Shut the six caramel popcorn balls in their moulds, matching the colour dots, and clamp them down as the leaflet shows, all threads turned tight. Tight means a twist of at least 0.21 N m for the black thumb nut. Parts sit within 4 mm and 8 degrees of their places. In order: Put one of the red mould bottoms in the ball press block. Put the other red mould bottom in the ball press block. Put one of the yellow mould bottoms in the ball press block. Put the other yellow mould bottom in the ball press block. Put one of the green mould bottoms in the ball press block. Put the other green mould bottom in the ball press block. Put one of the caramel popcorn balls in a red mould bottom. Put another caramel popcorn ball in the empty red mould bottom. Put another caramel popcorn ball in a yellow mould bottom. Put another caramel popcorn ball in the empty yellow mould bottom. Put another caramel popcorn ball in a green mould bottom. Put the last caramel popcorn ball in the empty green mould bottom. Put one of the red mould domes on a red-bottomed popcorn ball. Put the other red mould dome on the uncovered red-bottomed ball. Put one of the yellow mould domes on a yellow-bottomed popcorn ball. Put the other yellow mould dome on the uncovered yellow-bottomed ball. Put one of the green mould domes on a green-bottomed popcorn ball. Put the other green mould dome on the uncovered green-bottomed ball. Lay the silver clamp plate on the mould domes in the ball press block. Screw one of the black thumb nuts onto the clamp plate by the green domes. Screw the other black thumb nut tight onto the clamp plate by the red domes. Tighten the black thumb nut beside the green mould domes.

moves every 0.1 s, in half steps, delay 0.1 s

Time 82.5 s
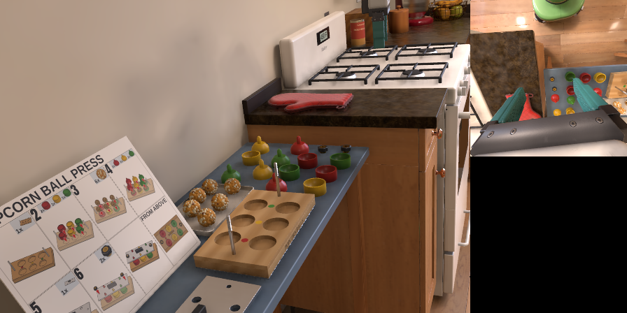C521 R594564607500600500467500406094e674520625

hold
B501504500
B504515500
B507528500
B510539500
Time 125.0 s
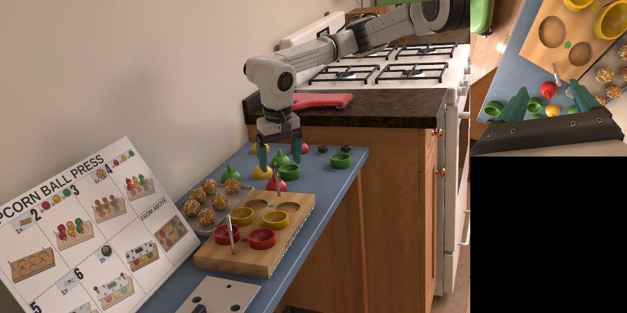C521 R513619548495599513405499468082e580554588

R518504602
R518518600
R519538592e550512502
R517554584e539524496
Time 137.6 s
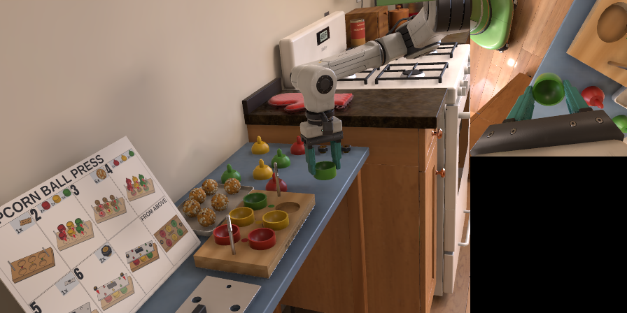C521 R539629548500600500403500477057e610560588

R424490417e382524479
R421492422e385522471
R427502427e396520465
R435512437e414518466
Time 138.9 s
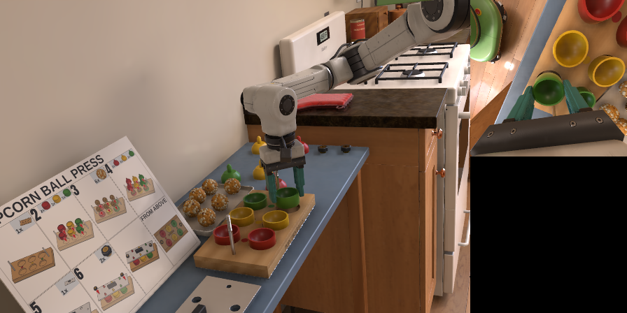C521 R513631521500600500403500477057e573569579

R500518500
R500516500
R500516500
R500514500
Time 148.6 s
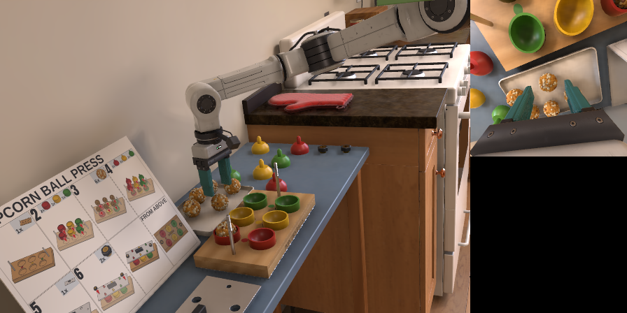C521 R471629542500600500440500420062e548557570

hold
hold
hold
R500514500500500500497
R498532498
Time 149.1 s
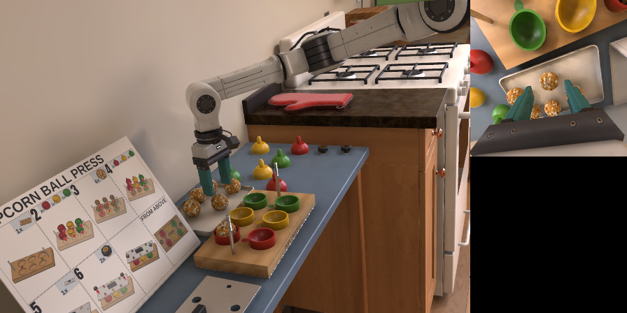C521 R471629543500600500440500420062e548557570

R498540498
R500536500
R502526500500502500497
R500516500
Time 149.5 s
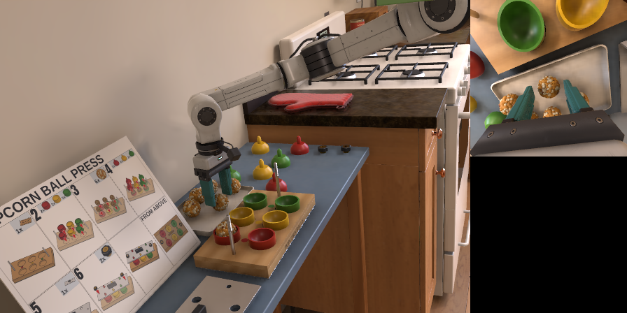C521 R471637543500600500440500420056e547561568

R500508500502500500497
hold
R500500500500500500497
R500498500
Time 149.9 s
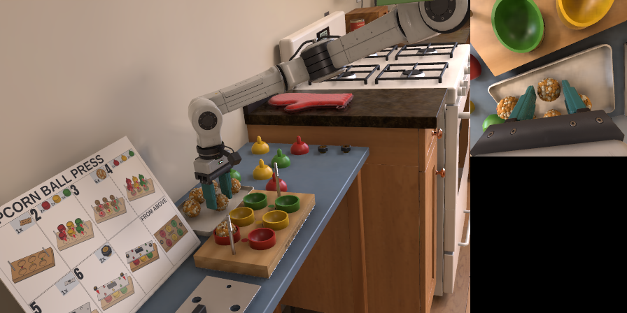C521 R471639543500600501440501420050e547561567

R500498500500500500497
hold
R500500500500500500497
hold
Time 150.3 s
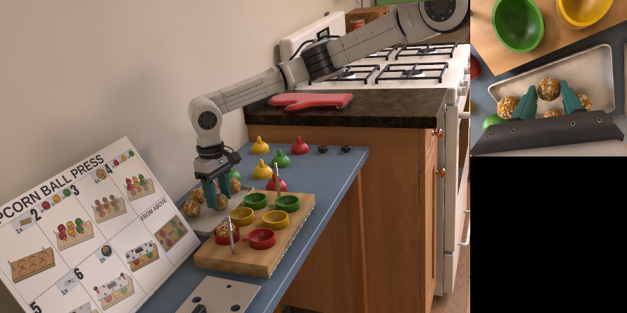C521 R470639543500600500440501420046e547561567

R502482498500500500497
R503454496
R507428483500500500497
R516418462500500500497e503470517
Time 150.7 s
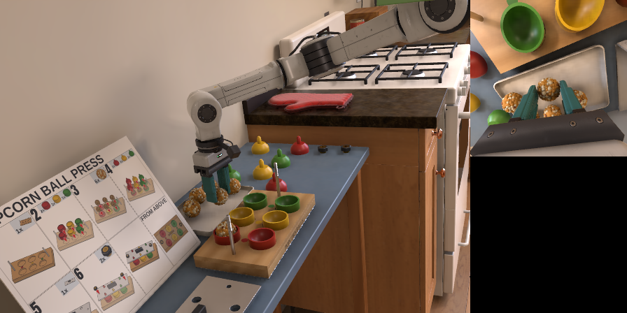C521 R471633542500600501440501420045e547559569

R528432440500500500497
R538460419
R542480404500500500497
R545492400
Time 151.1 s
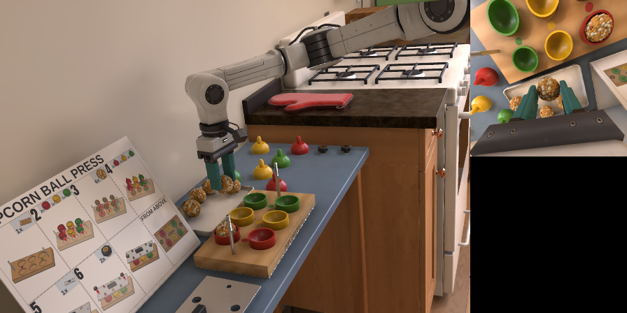C521 R477621528500600501440500420044e548555571

R545496400
R545496400e480516474
R545498400e477522468
R545502400e473518465
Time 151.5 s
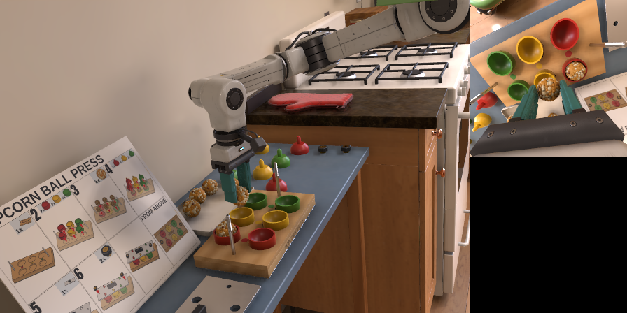C521 R486620506499600501440500420044e544556567

R543510408e472516463
R538516419e476520464
R525518443
R513514470498500500500
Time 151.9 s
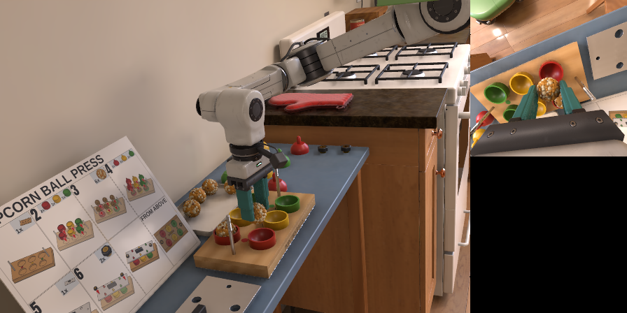C521 R495622488500600501440501420044e538560559

R504508490
hold
R500500500
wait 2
R500512500500498500500
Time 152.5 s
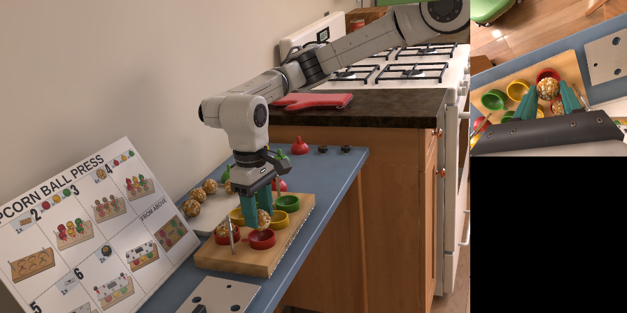C521 R496624485500600500440500420044e537562557

R500524502
R500530502
R500528502
R500524500
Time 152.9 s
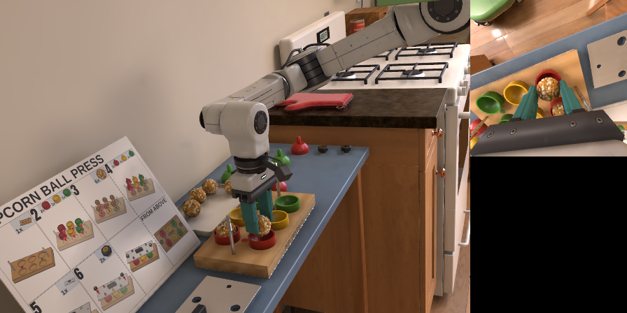C521 R495628486500600500440500420044e538564557

R500518500500500500512
R500510500
hold
hold
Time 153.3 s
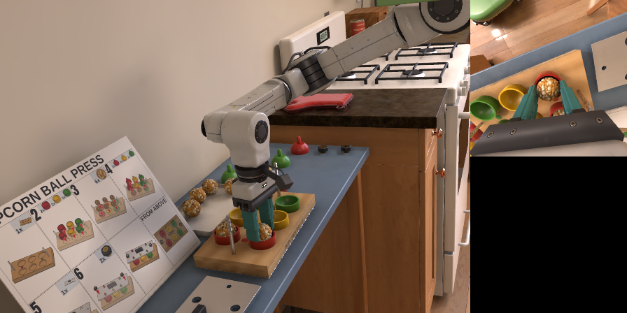C521 R495632486500600500440500420044e538566556

hold
hold
hold
hold
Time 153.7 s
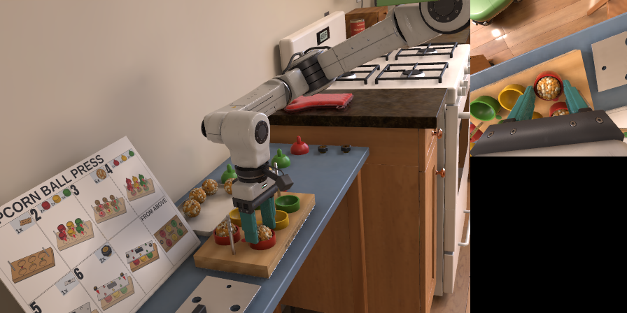C521 R495632486500600500440500420056e538566556

R500470502
R492444511500500500506
R470448538500504500500e501474516
R447470566500510500500
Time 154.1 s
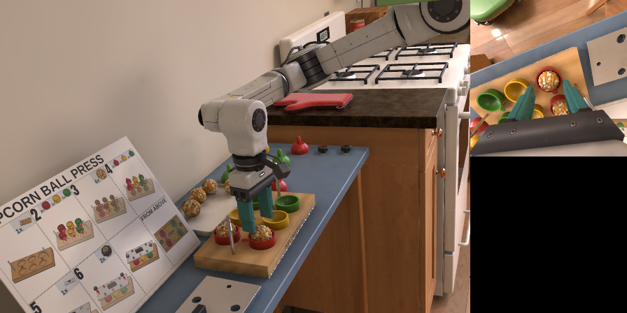C521 R494625487500600500440500420056e537562557

R434484582500512498500
R429488586500512500500
R432492584500512500500
R431492586500514500500
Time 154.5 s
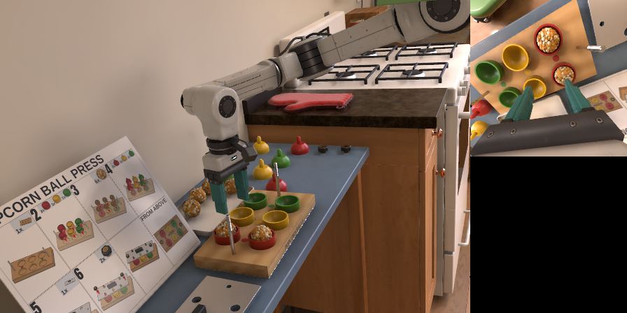C521 R480622505500600500434500425062e539558562

R429494586500514500500e498490502
R431496586502512502500
R431506586502512502500
R432516582502512502500
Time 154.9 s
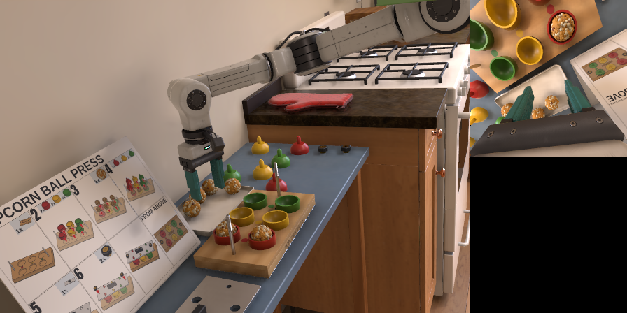C521 R465621523500600500427500432062e538555562

R442530572500512500500
R452538557500510500500
R470532534
R486520514
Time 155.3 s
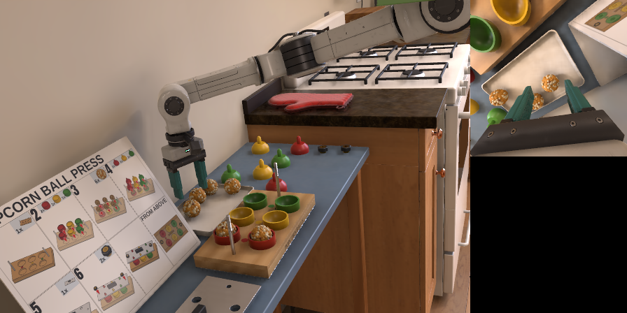C521 R454627538501600499421500438062e533554557

R497508504502500502500
R500504500
hold
hold
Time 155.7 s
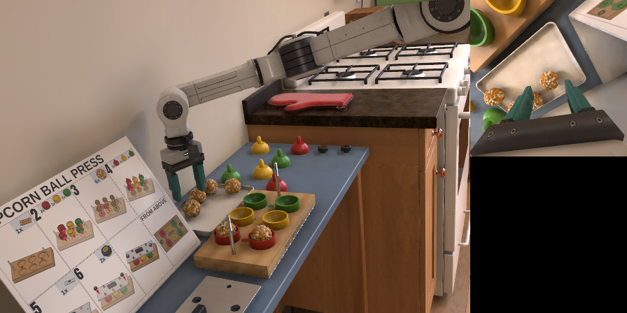C521 R453629539500600500421500438062e533555555

hold
hold
R498516498500500500497
R496532497
R498538498
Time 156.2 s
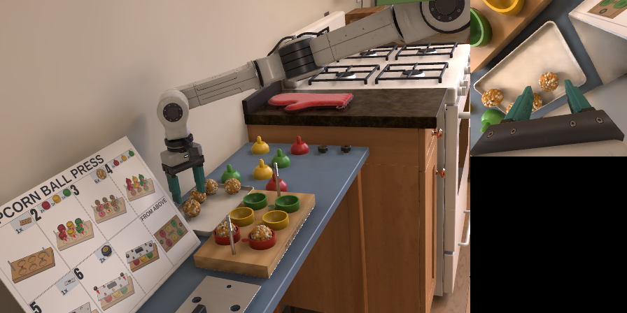C521 R453632539500600500421500438062e532556555

R500534500
R502528500500500500497
R500518500
R500508500500500502497
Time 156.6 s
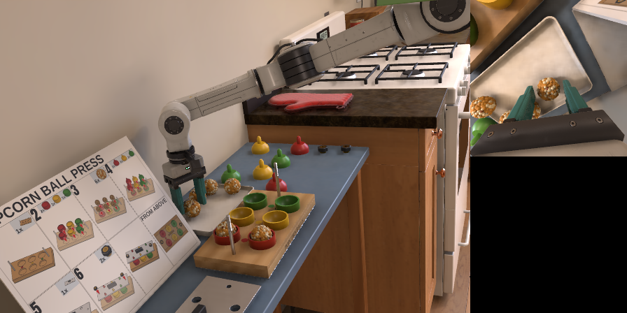C521 R453638538501600500421500438056e532559552

hold
R502500502502500500497
hold
R500498500500500500497
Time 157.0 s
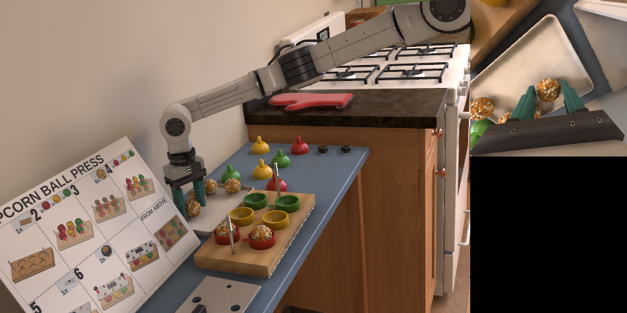C521 R453639539500600500421500438050e532560552

hold
R500498500500500500497
hold
R500492500500500500497
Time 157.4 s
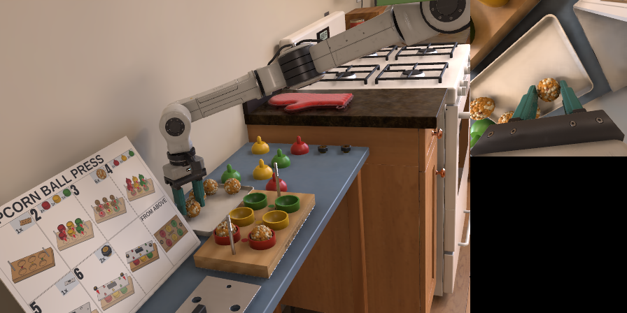C521 R452639539500600500421500438045e532560552

R502468498
R510442491500500500497
R530432475500500500497
R553436458500500500497e533490548
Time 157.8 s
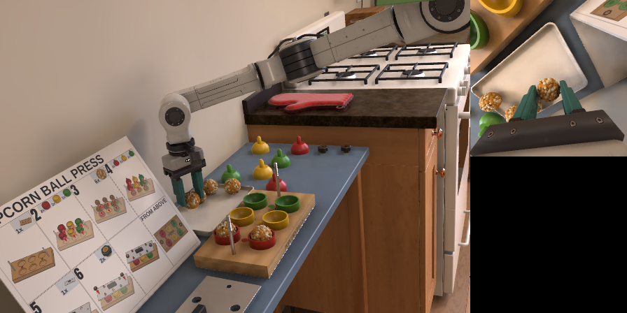C521 R454631537500600500421500438044e533557555

R572454445
R581472436498500500497
R588484433498500498500
R586490435
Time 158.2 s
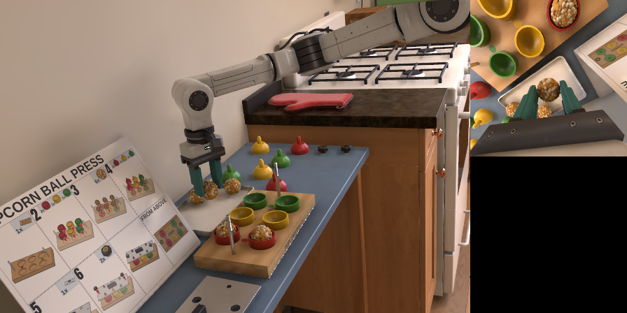C521 R469622525499600500422499438044e541556564

R577502440
R563510449
R540514468
R519510485
